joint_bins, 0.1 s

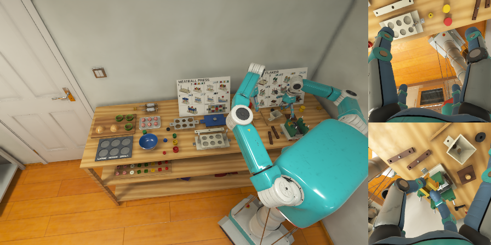R joints 32 71 -25 112 79 -101 151, 394 -403 221, 0 0 -100, -37 -93 1, 12, tips 0 -16 124, 96 0 108, 0 10 121, -93 0 112. L joints 110 12 -71 54 -76 100 -24, 467 -57 418, 0 0 -100, 0 -100 0, 126, tips 0 73 123, 73 0 123, 0 -73 123, -73 0 123. Torso joints 598. Base. Camera -7 683 1211, 55 -35 -76, -58 -81 -4

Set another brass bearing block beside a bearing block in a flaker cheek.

128 128 128 127 128 128 127 0 128 128 128 128 128 128 128 128 128 128 128 128 128 127 128 127 128 128 127 255 128 128 128 128 128 128 128 128 128 128 128 128 128 130 130 117
